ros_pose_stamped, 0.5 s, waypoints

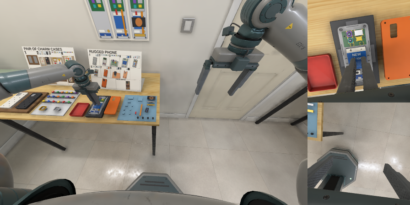R 467 -233 1089, 0 0 -100, 0 -100 0, 128. L 576 417 851, 0 0 -100, 0 -100 0, 14. Base. Camera 134 5 1380, 66 3 -75, 5 -100 0
right_pose: {position: {x: 0.4668, y: -0.2335, z: 1.0885}, orientation: {x: -1.000, y: 0.000, z: 0.001, w: 0.001}}
right_gripper: {position: 0.1280}
left_pose: {position: {x: 0.5763, y: 0.4174, z: 0.8507}, orientation: {x: 1.000, y: 0.001, z: 0.001, w: 0.001}}
left_gripper: {position: 0.0138}
base: {forward: 0.0000, left: 0.0000, turn_left: 0.000}

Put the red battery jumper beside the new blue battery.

right_pose: {position: {x: 0.4668, y: -0.2342, z: 1.0884}, orientation: {x: -1.000, y: 0.000, z: 0.001, w: 0.001}}
left_pose: {position: {x: 0.5452, y: 0.2233, z: 0.8718}, orientation: {x: 1.000, y: 0.000, z: 0.001, w: 0.001}}
